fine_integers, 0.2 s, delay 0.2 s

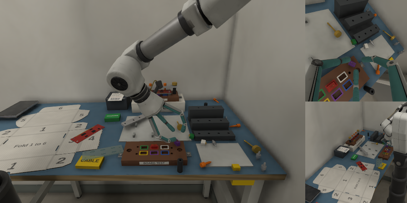R 305 -453 77, 28 -51 -82, -85 -52 3, 34, tips 0 -24 199, 20 12 199, -20 11 199. Base. Camera -221 -435 435, 91 11 -41, 10 -99 -4
30483,-45347,7676,23750,-13219,7323,3433,0,-2397,19922,2025,1151,19929,-2046,1142,19913,0,0,0

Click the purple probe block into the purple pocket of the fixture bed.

30481,-45206,8129,23958,-17296,4588,3424,0,-2360,20004,2128,1180,19932,-2076,1151,19921,-4,4,-3
